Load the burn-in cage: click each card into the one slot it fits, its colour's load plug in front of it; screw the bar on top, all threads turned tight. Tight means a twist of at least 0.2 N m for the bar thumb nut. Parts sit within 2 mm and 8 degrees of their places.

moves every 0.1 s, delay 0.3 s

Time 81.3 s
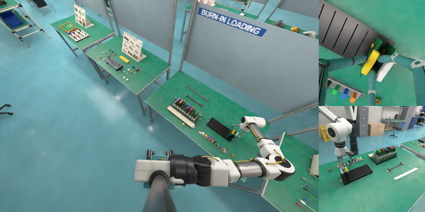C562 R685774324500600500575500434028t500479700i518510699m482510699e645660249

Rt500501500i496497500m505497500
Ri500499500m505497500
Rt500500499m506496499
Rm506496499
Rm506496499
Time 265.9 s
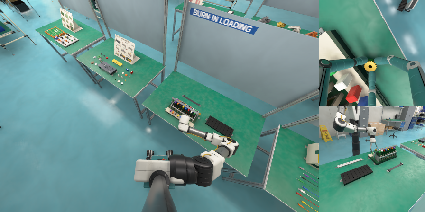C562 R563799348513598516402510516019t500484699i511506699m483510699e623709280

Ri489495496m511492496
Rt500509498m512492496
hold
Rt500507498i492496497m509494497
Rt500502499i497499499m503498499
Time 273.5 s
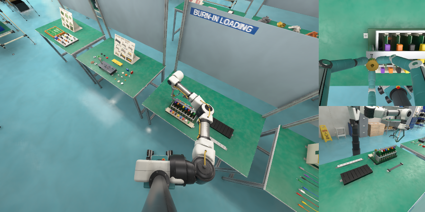C562 R538750415500600500540500408019t500485699i514508699m486509699e580679333

R499511500
R499517500
R499519500
R499516499
R499513499t500514495m521490491
hold
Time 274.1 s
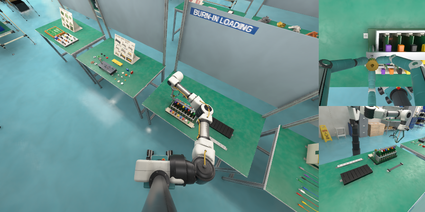C562 R538754416500600500540500408019t500485699i514508699m486509699e579682333

hold
hold
R499499498m520489492
hold
hold
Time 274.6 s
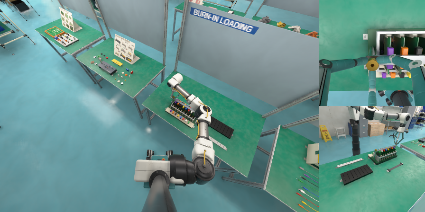C562 R538758416500600500540500408019t500485698i514508699m486509699e578683333

R499500499500505500500e497497503
R499501499500513500500
R499503499500524500500
R499505499500534500500i479489491m519488492
R499504498500547500500
R499501498500558500500
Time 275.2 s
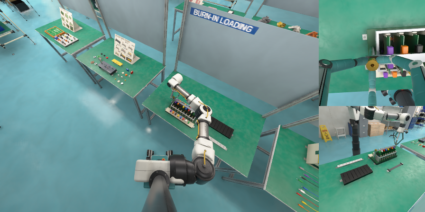C562 R538759416500600500527500404019t500485698i514508699m486509699e578683333

R500499498500566500500
R500499498500569500500
R500499498500570500500e496508499
R500499498500570500500
R500499498500569500500
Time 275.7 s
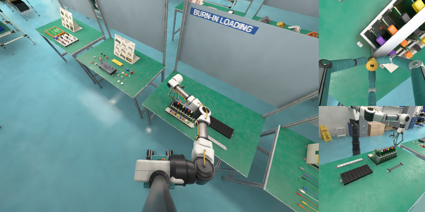C562 R538760416499600500447499415019t500485698i514508699m486509699e577687332

R499499498500569500500
R499499498500569500500e494509499
R499499498500570500500
R499499498500570500500
R499499499500570500500
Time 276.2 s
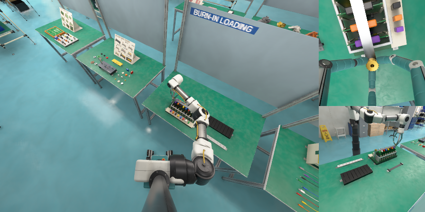C562 R538761416499600500400499503019t500485698i514508699m486509699e576692330

R499499499500570500500
R499499498500570500500e491508500
R499499499500569500500
R499499499500569500500
R499499499500569500500
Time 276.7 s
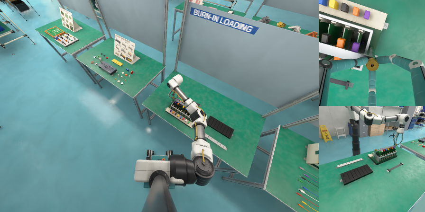C562 R538761416500600501452499588019t500485698i514508699m486509699e573696329

R499499499500570500500
R499499499500570500500
R499499499500570499500
R499499499500570499500e484506499
R499499499500569499500
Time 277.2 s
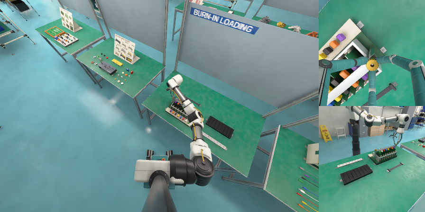C562 R538761416500600500551500586019t500485698i514508699m486509699e567701328

R499499499501569500500
R499499499501569500500
R499499499500570500500
R499499499500566499500
R499499499500547499500e488500501
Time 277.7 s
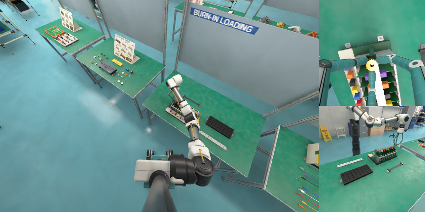C562 R538761416500600500600500500019t500485698i514508699m486508699e560705327

hold
hold
hold
hold
R499498499500498500500t500511497i484492494m514491495
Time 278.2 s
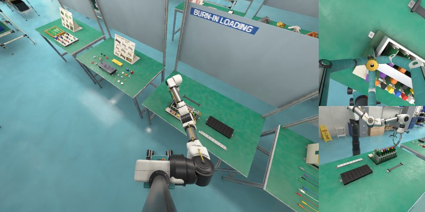C562 R538761416501600500581499441019t500485698i514508699m486508699e555706327

R499498499500496500500t500504499i495497498m505497498
R499499499500494500500t500499500i501500500m500501500
R499499499500492500500t500499500i501500500m499501500
R499499498500489500500t500498500i502500500m499501500
R499498498500483500500t500498500i502501500m499501500
R499498498500466500500t500496500i503502500m498502500
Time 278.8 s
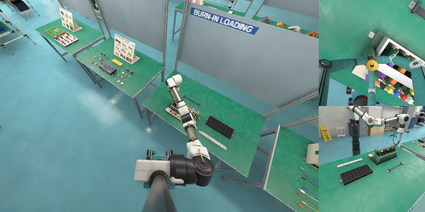C562 R538761416501600500584499445022t500483699i515509699m484509699e556706327

R499498499500449500500i503502500m497502500
R499498499500437500500t500497500
R500498499500433500500i502501500e520490503
R500498498500431500500t500498500m499500500
R500499498500431500500
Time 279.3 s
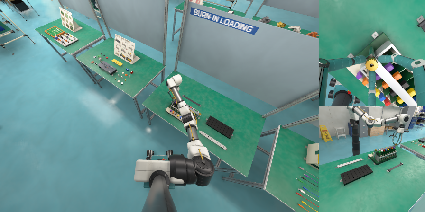C562 R538761416501600500599499489030t500479699i519511699m481511699e559705328

R499498498500431501500
R499498498499431500500
R499498499499431500500
R499498499499431500500e513484503
R499498499500431500500
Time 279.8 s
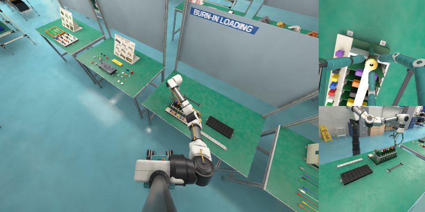C562 R538760416501600501561499579034t500476699i520512699m480511699e567701328

R500499498500431500500
R499499499500431500500
R499499499499431500500
R499498499499431500500
R499498499500431500500
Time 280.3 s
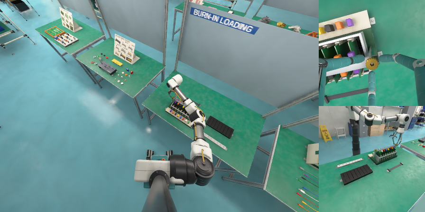C562 R538760416500600501463499593034t500476699i520512699m480511699e573696330

R500498499500431500500
R499498499500431500500
R499498499500431500500e504486505
R498499498500431500500
R499498499500431500500
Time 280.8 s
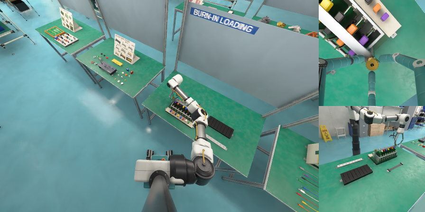C562 R539760416500600500401500516034t500476699i520512699m480511699e575691331

R499499498500431500500
R499498499500431500500
R499499499501431500500
R499499498501431500500
R499499498500435500500
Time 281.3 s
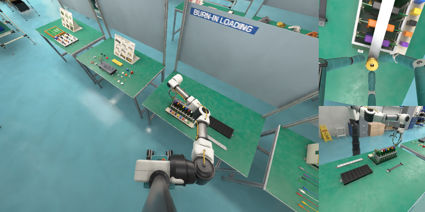C562 R538760416500600500435500424034t500476699i520512699m480511699e577687332

R499498498500454500500e501492502
R498498499500475500500
hold
hold
hold
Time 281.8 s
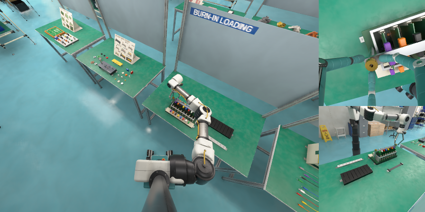C562 R538760416500600500519500402034t500476699i520512699m480511699e578684332

Rt500501500i499499500m502499500
Rt500504500i497498500m504498500
hold
Rt500504500i497498500m504498500
Rt500504500i497498500m504498500
Ri497498500m499500500
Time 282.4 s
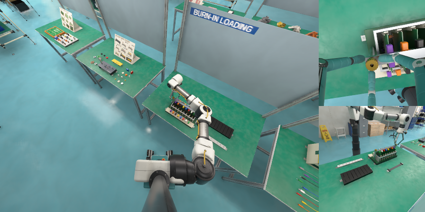C562 R538760416500600500523500403028t500479699i518510699m483510699e578684332

Rt500504501i497498501
Rt500502499i497499499m505497498
Rt500507498i491495497m512494497
Rt500506497m511494497
R499499498500503500500t500508497i490494496m511494496
R499499498500514500500t500509497i488493495m513493496
R499499499500528500500t500510497i487492495m514492495
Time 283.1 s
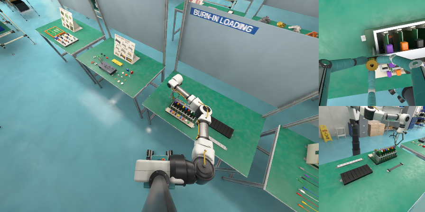C562 R538760416500600500523500403021t500484699i515508699m485508699e578684332

R499499499500547499500i487493495
R499499499500561499500m512491495
R499499499500570500500i486494495
R499499499501573500500e496508499
R499499499500575500500t500511497i483493494m513489495
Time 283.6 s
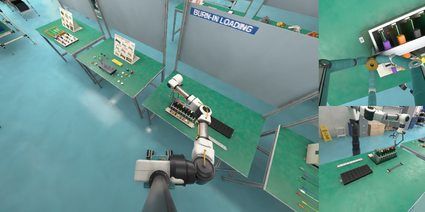C562 R538761416500600500485500401020t500484698i515507699m486509699e577686332

R499499499500575500500t500513496i481491493m515488494
R499499499500575500500t500514495i479490492m517487493
R499499499500574500500
R499499499500574500500m517487493
R499499499500574500500e492508499
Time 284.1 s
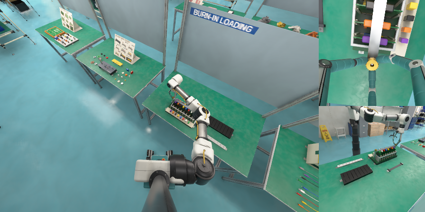C562 R538761416500600500405500468019t500485698i515507699m487509699e576690331

R499499499500575500500
R499498499500575500500
R499499499500574500500
R499499499500574500500m516486493
R499499499500574499500
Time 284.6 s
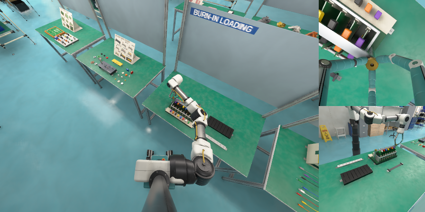C562 R538761416500600500429500571019t500484698i515507699m487508699e573695330

R499499499500575499500e487509498
R499498499500575500500
R499499499500574500500
R499499499500574500500
R499498498500574500500
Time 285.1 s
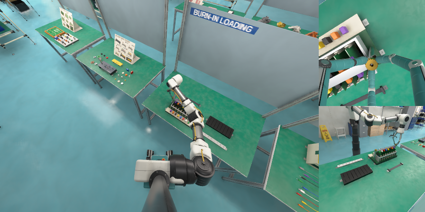C562 R538761416500600500532500595019t500484698i514507699m486507699e568700329

R499499498500575499500e484508498
R499498498500575499500
R499499499500574499500
R499499498501570500500
R499498498501549500500t501515495i482490492
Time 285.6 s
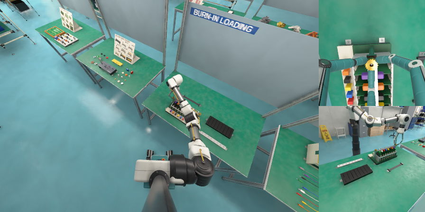C562 R538761416500600500599500513019t500484698i514507699m486507699e561704328

R499498499500526499500
Rt501513496i484492494m514490494
R499498499500502499500t501510497i487494495m511491495
Rt501510497
Rt501510497i488493495
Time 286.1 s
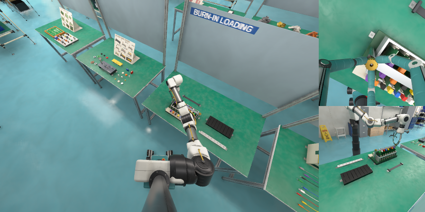C562 R538760416500600500581500441019t500484698i514507699m485507699e555706327

Rt501508498i491495497m509493497
R499499499500498500500t500503499i497498499m503498499
R499499499500496500500t500499500i500501500m499500500
R499499499500494500500t500499500i501501500m499500500
R499499498500492500500t500498500i501501500m499501500
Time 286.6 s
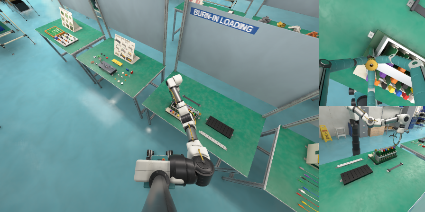C562 R539760416500600500580500440020t500483699i514507699m485507699e555706327

R499498498500488500500t500498500i502501500m498501500e507496501
R499498498500483500500t500497500i503501500m497502500
R499498499500466500500t500498500
R498499499500449500500t500498500i502502500m498502500
R498498499500437500500i502502500
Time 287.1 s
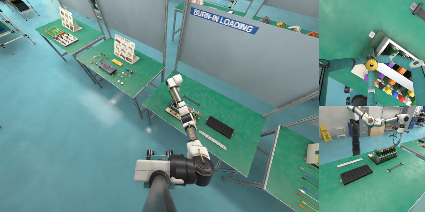C562 R539761416500600500587500451026t500480699i517509699m482509699e557706327

R499498499500433500500t500498500
R499498498500431501500t500499501e519488503
R500499498500431501500
R500499498500431500500
R499499499500431500500
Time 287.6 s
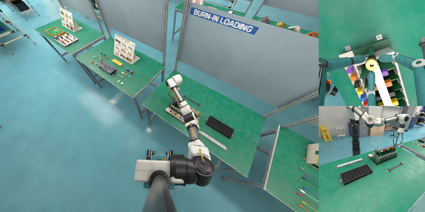C562 R538760416501600500596499528033t500477699i520511699m480511699e563703328

R499499499500431500500
R499498499500431500500
R499498498500431500500
R499498498499431500500e511485504
R499498499499431500500
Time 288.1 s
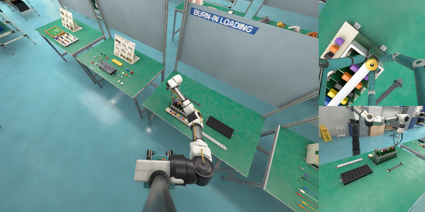C562 R538761416500600500525500597033t500477700i520511699m480511699e569699329

R499498499500431500500
R500499499500431500500
R499499498500431500500
R499499498500431500500
R499498499500431500500
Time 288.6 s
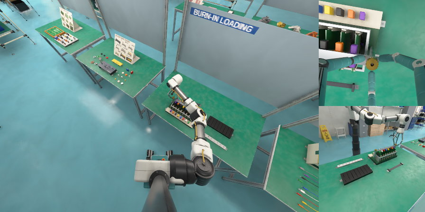C562 R538760416500600500430500571033t500477700i520511699m480511699e574694330

R499498499500431500500
R499498499500430500500e503487504
R499498499500430500500
R499499499500431500500
R499499498500431500500
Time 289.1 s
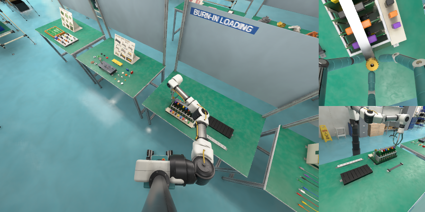C562 R538760416500600500403500476033t500477700i520511699m480511699e576689331

R499499499500431500500
R499498498500431500500
R499498499501435500500e503491502
R499498499501454500500
R499499499501475500500
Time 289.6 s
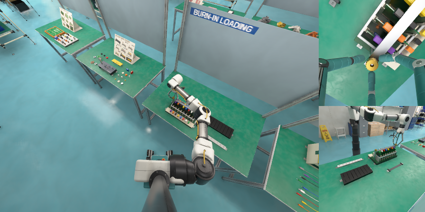C562 R538761416500600500471500404033t500477700i520511699m480511699e578686332

R499499498
hold
hold
Rt500504500i498499500m503499500
Rt500506500i496498500m505498500
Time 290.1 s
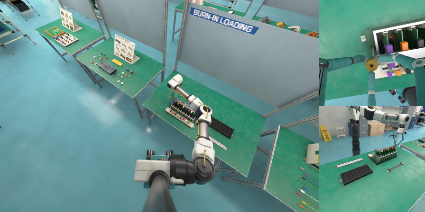C562 R538761416500600500522500403033t500477700i520511699m480511699e579684332

Rt500506500
Rt500506500i496498500m504498500
Rt500501500i496498500m504497500
Ri496498500m500499500
Rt500503499i499500500m502499499
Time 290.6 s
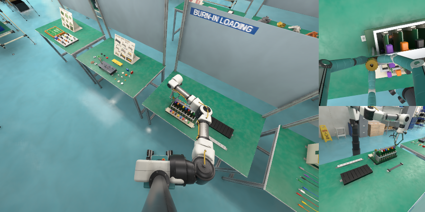C562 R538761416500600500522501403023t500483700i516509699m484509700e579684332

Rt500510497i493496497m510495496
Rt500515495i487492495m516491494
Ri486492494
R499498498500503500500m515490495
R499498498500514500500
R499498498500529500500
R499498498500547500500
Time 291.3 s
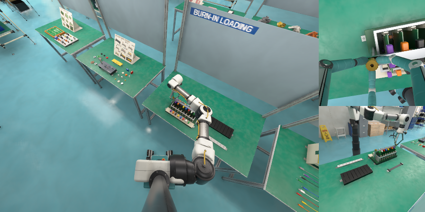C562 R538761416500600500522500402019t500485699i514508699m486509699e579684332

R499499498500561500500
R498499498500570500500e494506501
R498499498500573500500i485492495m515489494
R498499498500574500500t500515495i483491494m517488493
R498499499500574500500t500517494i481490492m519487491
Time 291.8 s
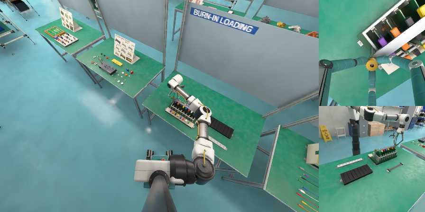C562 R538761416500600500455500411019t500485699i514508699m486509700e578687331

R498499499500574500500t500518494i480490492m520486491
R498498499500574500500
R499498499500574500500
R499498499500575500500e491508499
R499499499500575500500
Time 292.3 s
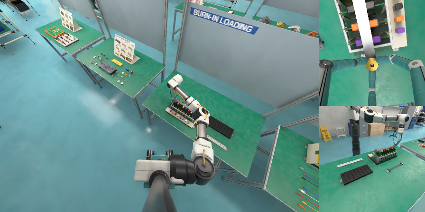C562 R538761416500600500400500500018t500485699i514507699m486509699e576691331

R499498499500575500500
R499498499500574500500
R499498499500574500500
R499498499501574500500e490510499
R499499499501574500500
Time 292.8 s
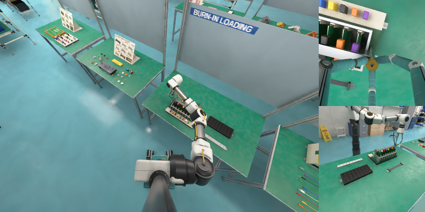C562 R538761415500600500456500590018t500485699i514507699m486509699e572696330

R499498499500574500500
R499498499500574500500
R499498499500575500500t500512497i485494495m512489495
R499498499500575499500e484507499
R500499499500575499500t500513496
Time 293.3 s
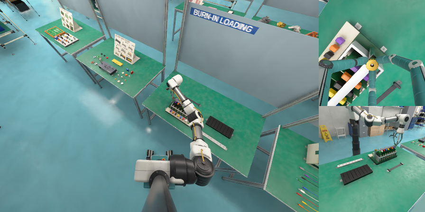C562 R538761416499600500560501580019t500485699i514507699m486509699e567701329

R500498499500574499500
R500499498500574500500
R500499498500570500500
R499498498500550499500
R499498498500526499500
